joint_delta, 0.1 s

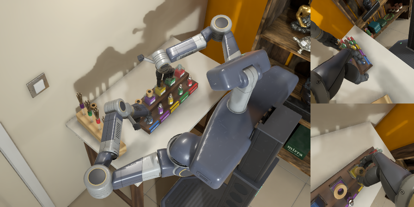R joints 29 103 -99 95 85 -96 134, 480 -150 138, -7 21 -97, 35 -91 -22, 26, tips 16 25 124, 24 67 125, 6 66 125, -10 43 56, -22 42 51. L joints 52 88 -89 105 117 -67 -53, 384 100 143, 0 0 -100, 18 98 0, 41, tips 15 -19 124, 24 -75 125, 6 -75 125, -10 -41 66, -21 -39 60. Torso joints 532. Base. Camera -169 692 1382, 38 -47 -80, -77 -64 1

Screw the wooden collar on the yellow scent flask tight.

R492497498493506490517485t502521494i499489497m500491496r500499500l500500500 L500500500500500500500501t500500500i499501500m500500500r500500500l500500500 B500500500
